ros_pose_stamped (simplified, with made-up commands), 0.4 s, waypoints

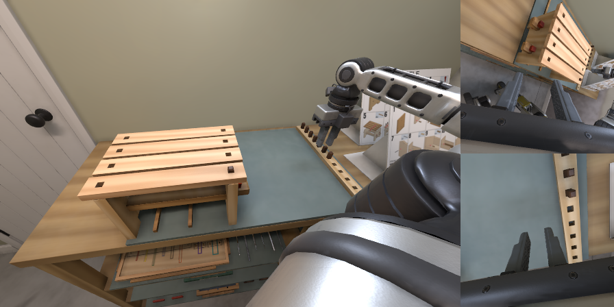R 237 -578 135, -1 0 -100, -55 -84 1, 23. L 436 162 326, 13 -68 -72, -33 -72 62, 44. Base. Camera 104 -56 461, 57 -51 -64, -66 -75 0
right_pose: {position: {x: 0.2369, y: -0.5777, z: 0.1347}, orientation: {x: 0.958, y: -0.286, z: -0.004, w: 0.002}}
right_gripper: {position: 0.0230}
left_pose: {position: {x: 0.4364, y: 0.1622, z: 0.3263}, orientation: {x: 0.919, y: -0.131, z: 0.121, w: 0.352}}
left_gripper: {position: 0.0439}
base: {forward: 0.0000, left: 0.0000, turn_left: 0.000}

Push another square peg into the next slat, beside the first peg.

right_pose: {position: {x: 0.2243, y: -0.6565, z: 0.0819}, orientation: {x: 0.958, y: -0.286, z: 0.000, w: 0.004}}
left_pose: {position: {x: 0.4365, y: 0.1621, z: 0.3266}, orientation: {x: 0.919, y: -0.131, z: 0.121, w: 0.352}}
